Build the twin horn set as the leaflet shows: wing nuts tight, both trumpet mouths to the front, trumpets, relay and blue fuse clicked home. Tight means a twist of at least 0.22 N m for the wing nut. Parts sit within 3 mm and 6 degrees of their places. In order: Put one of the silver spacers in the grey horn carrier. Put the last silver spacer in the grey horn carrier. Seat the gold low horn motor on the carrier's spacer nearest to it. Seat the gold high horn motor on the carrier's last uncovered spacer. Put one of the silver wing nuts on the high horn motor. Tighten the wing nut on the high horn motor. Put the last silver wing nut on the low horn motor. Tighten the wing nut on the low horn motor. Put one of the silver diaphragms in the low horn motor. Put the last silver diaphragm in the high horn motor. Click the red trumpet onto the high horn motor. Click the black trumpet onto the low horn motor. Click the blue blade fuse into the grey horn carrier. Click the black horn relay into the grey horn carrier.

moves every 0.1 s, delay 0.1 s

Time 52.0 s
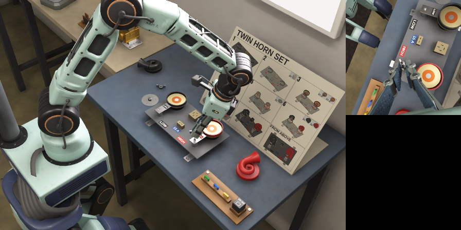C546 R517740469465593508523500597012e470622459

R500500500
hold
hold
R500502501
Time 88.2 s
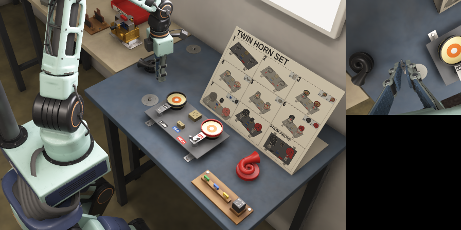C546 R487743541500600500556500417012e437619493

R501484486499458501500
R500487484500458501500
R500490483500457501500
R500492482500458500500
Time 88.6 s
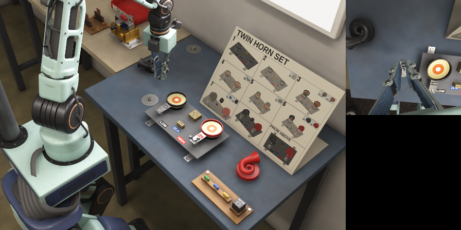C546 R487737534499600499594501467012e438615483

R500494481500458500500
R500495480500458500500
R500497480499458501500
R500499480499457501500
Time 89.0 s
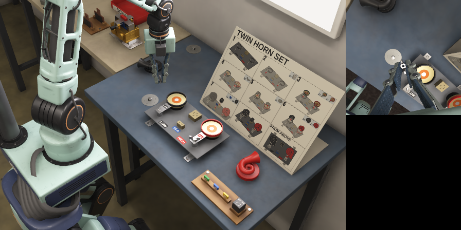C546 R487735526499600499596501529012e438613476

R500500479500457500500
R500500479500457500500
R500500480500458500500
R500501480500458500500
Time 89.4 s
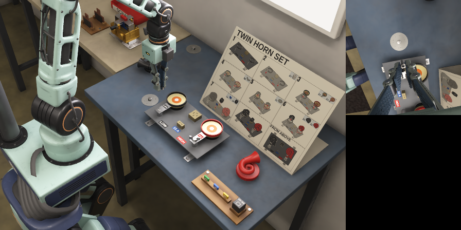C546 R487735517499600499560501580012e438611469

R500501479500457500500
R500502478500458501500
R500504478500459501500
R500509479500471500500
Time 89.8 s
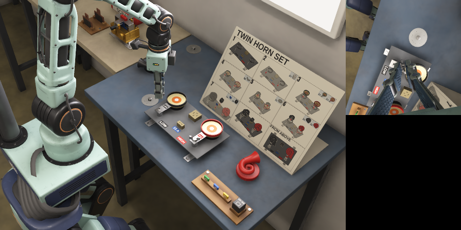C546 R487736508498600499501501600012e436610464

R500512482499485499500
R500508488499494500500
R500503495500498500500
hold
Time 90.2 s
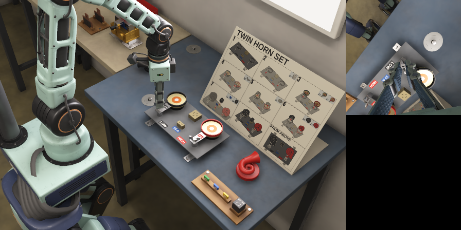C546 R487740502499600499487501599012e436610463

hold
hold
R500502500
R500504500
R500505500
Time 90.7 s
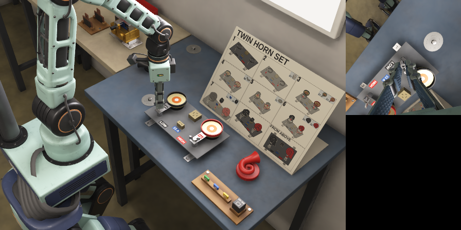C546 R487740502499600499487501599012e437610464

R500505500
R500506499
R500506500
R500506500
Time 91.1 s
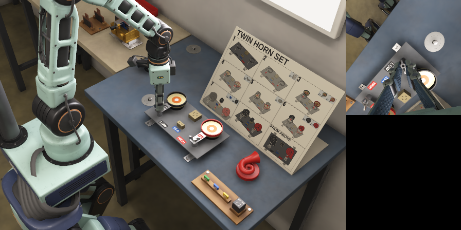C546 R487742502499600499487501599012e438610465

R500505500
R500500500
hold
hold
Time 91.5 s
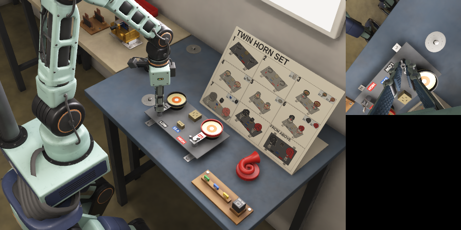C546 R487743502499600499487501599012e438610465

hold
hold
hold
R500500500500524500500
R500500500500549500500
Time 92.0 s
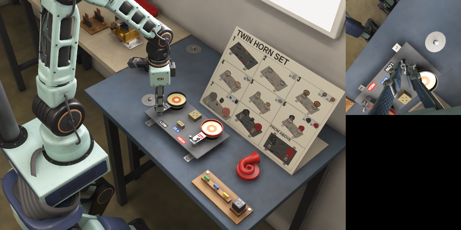C546 R487743502499600499491501600012e438610465

R500500500500560500500
R500500500500560500500
R499500500499560500500
R499500500499560500500
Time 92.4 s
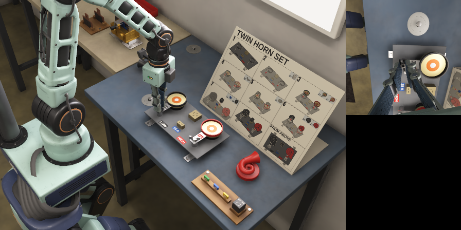C546 R487743502499600499570501571012e438610466

R499500500500560500500
R499500500500560500500
R499500501499560500500
R499500501500560500500
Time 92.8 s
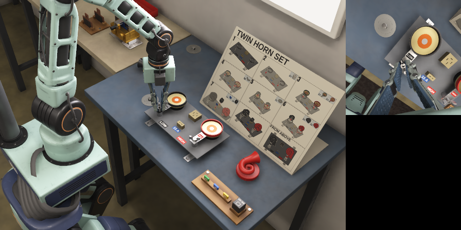C546 R487743502499600499599501489012e437610467

R499500501500560500500
R499500501500561500500
R499500501500560500500
R499500501500553500533
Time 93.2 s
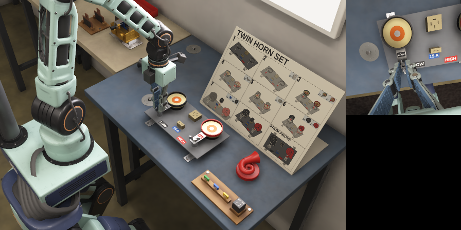C546 R487743502499600499553500415012e436610468

R499500501500511500500
R500499501500466500500
R501499500500444500500
R501499500500440500500
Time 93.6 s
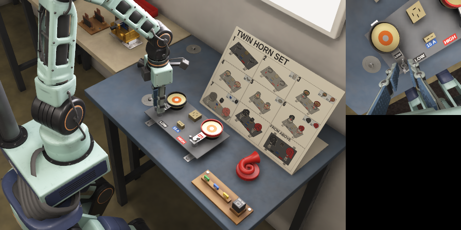C546 R486743502499600499557500418038e436610467

R500499500500440500500
R500499500500439500500
R500499500501440500500
R501499500501440500500
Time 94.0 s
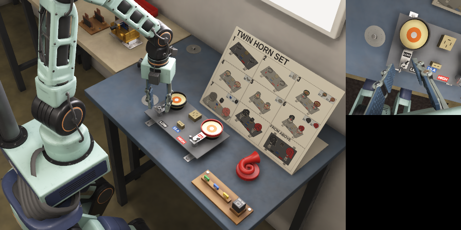C546 R486743503499600499600501494045e437610466

R500499500500441500500
R500499500500440500500
R500499500500439500500
R500499500500440500460
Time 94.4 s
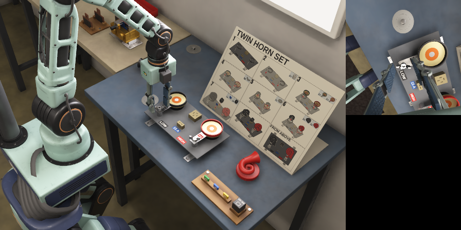C546 R486742502499600499567501574045e437610465

R500499500500441501460
R500499500500444501460
R500500500500465500464
R500500500500492500500
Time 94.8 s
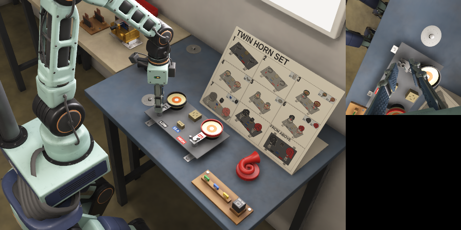C546 R487742503499600499491501600017e438610464

R500500500500523500500e496500503
R500499501500547499500
R500499501500558499500
R500499501500561500500
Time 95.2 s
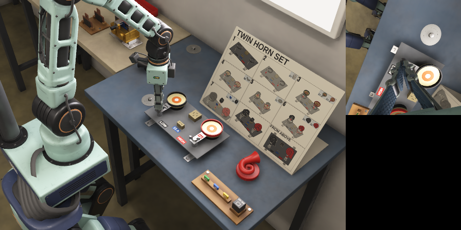C546 R487742502499600499532502595003e437610465

R500499501500561500500
R500499501500560499500
R500499501500559499500
R500499501499561500500
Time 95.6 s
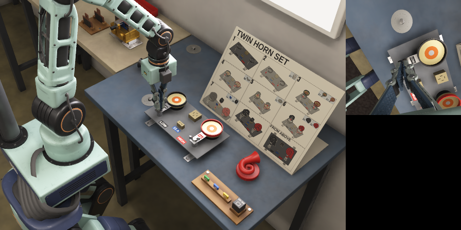C546 R487742502499600499594501533003e436610466

R500499501499560500500
R499499501499560500500
R499499501499560500500
R499499501500560500500
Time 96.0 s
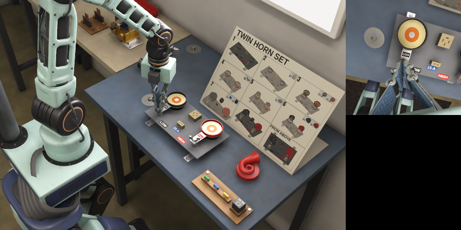C546 R487742502499600499585500447003e436610466

R499500501500561500500
R499500501500553500539
R499499501500510501500
R499499501500466501500
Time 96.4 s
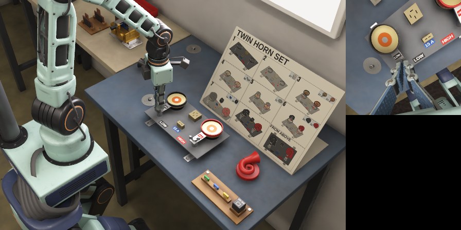C546 R487742502499600499525499403007e435610467

R500500499500445500500
R500501499500439500500
R500500500500439501500
R500500500500439501500
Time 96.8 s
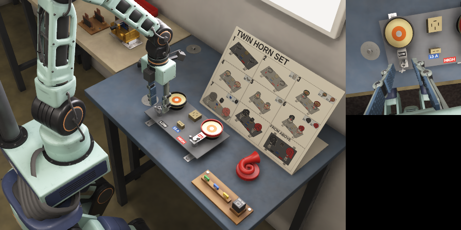C546 R486742502499600499587500450045e436610466

R500500500501440500500
R500500500501440500500
R500500500500440500500
R500500500500440500500
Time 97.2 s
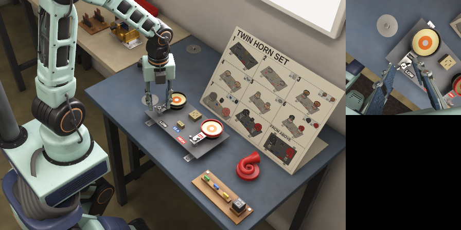C546 R486742503499600499593501537045e437610465

R500500500500440500500
R500500500500440500460
R500500500500440501460
R500500499500444501460
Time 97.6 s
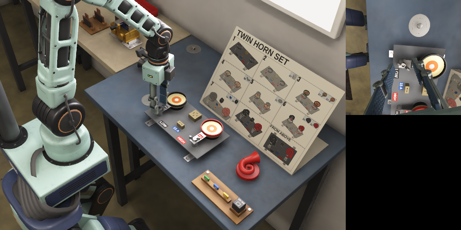C546 R486742503499600499529501596043e438610464

R500500500500465500461
R500500500501487500500
hold
hold
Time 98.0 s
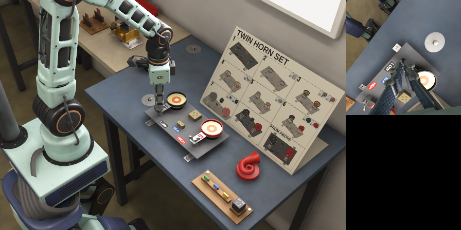C546 R486742502499600499486501599004e438610464

hold
hold
R500500501500525500500
R500500501500550500500e497500505
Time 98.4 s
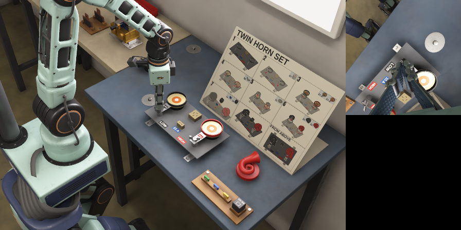C546 R486742502499600499491501600003e438610464

R500500501499559500500
R500500501499560500500
R500500501500560500500
R500500500500560499500
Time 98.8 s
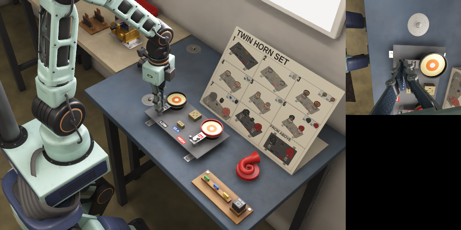C546 R487742502498600499571502571003e437610466

R500500500499560500500
R500500500499560500500
R500500500499561500500
R499500500499560500500
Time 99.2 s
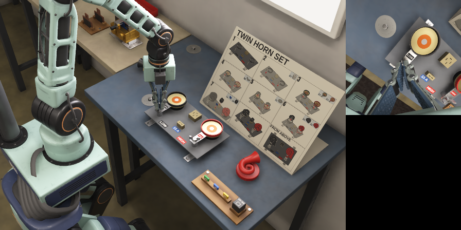C546 R487742502499600500599501489003e436610466

R499500500499560500500
R499500501499559500500
R499500501499561501500
R499500501500553501539
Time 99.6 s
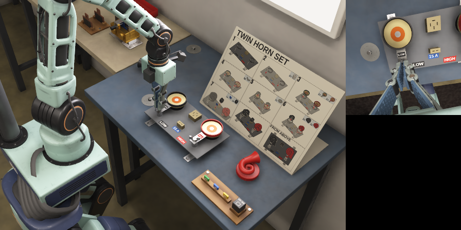C546 R487742502500600499554500416003e435610467

R499500501500510501500
R499500501500466501500
R500500500500445501500
R500500499500440500500
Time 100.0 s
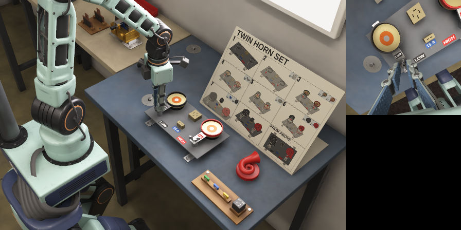C546 R486742503499600499557500418031e436610467

R500500499500439500500
R500500500500439500500
R501500500500440501500
R500500500500440501500
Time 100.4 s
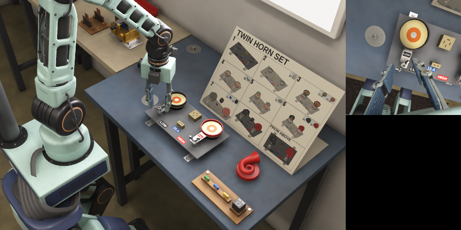C546 R486742503499600499600501494045e437610466

R500500500501440500500
R500500500501440500500
R500500500500440500500
R500500500500440500460
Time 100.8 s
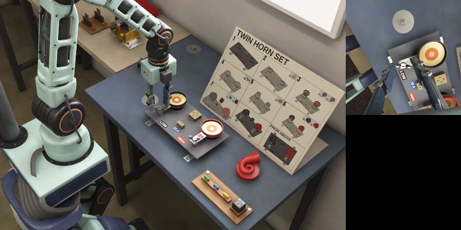C546 R487742502499600499568501573045e438610465

R500500500500439500460
R500500499500444500460
R500500500500465500500
R500500500500492500500
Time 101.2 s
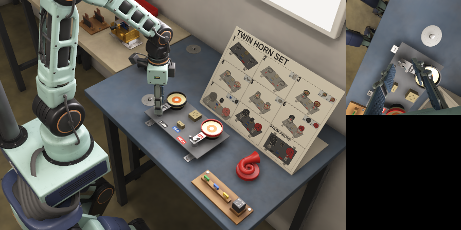C546 R487742502499600499491501600045e438610464

R500500500500523500460
R500500500500547500469
R500500500500559500500e497500505
R500500501500561500500
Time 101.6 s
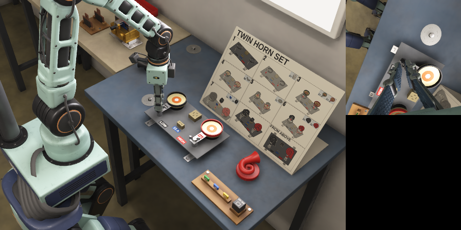C546 R487742502499600499532502595004e437610465

R500500501500561500500
R500500501500561500500
R500500501500560500500
R500500501500559500500
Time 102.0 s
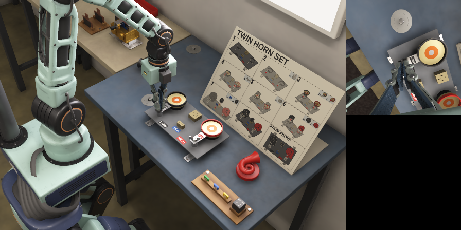C546 R487742502499600499594502533003e437610466

R499500501499560500500
R499500501499560500500
R499500501499561500500
R499500501499560500500
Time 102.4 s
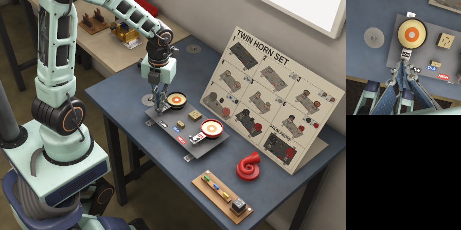C546 R487742502499600500585500447003e436610467

R499500501500560500500
R499500501500552501539
R499500501500511501500
R499500501500465500500
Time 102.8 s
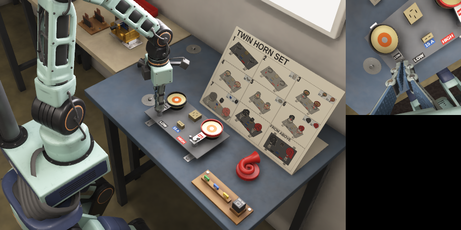C546 R487742502499600499524500403009e436610468

R500500499500443500500
R501500499500440501500
R501500500500440501500
R500500500501441500500
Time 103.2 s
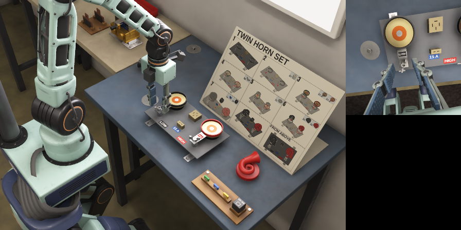C546 R487742502499600499587501451045e437610467

R500500500501440500500
R500500500500439500500
R500500500500440500500
R500500500500439500500
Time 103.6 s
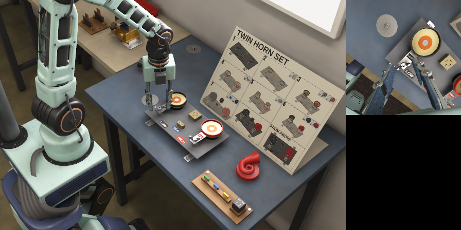C546 R487742503499600499593501537045e437610465

R500500500500440500500
R500500500500440500460
R500500500500440501460
R500500500500444501460
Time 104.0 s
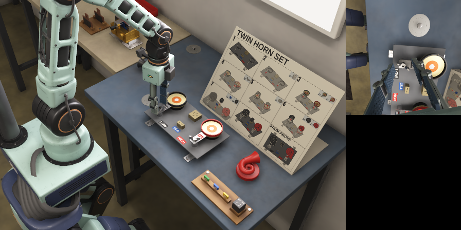C546 R487742503499600499529502596042e438610465

R500500500501465500463
R500500499501487500500
hold
R500500501
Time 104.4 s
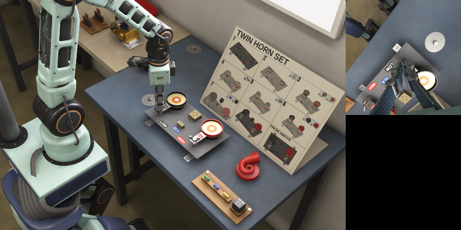C546 R487742502499600499486501599004e438610464

hold
hold
R500500501500525500500
R500500501500550500500
